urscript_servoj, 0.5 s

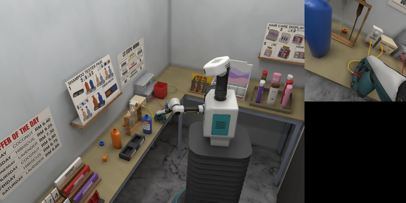R joints -16 37 122 20 -62 47, 395 -337 -3, 9 23 -97, 94 -35 1, 0, tips 18 38 105, 18 59 107, 7 44 64, -9 41 57, -21 41 52. Torso joints 366. Base. Camera 175 1184 1264, 15 -81 -57, -99 -15 -4
servoj([-0.2799, 0.6422, 2.1308, 0.3475, -1.0815, 0.8148])
rq_move(255)
set_thumb([0.018, 0.038, 0.105])
set_index([0.018, 0.059, 0.107])
set_middle([0.007, 0.044, 0.064])
set_ring([-0.009, 0.041, 0.057])
set_little([-0.021, 0.041, 0.052])
set_torso([0.366])
set_base([0.000, 0.000, 0.0000])

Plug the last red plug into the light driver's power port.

servoj([-0.2605, 0.6416, 2.1727, 0.3485, -1.1396, 0.8264])
set_thumb([0.019, 0.051, 0.098])
set_index([0.021, 0.046, 0.100])
set_ring([-0.010, 0.043, 0.056])
set_little([-0.021, 0.042, 0.051])
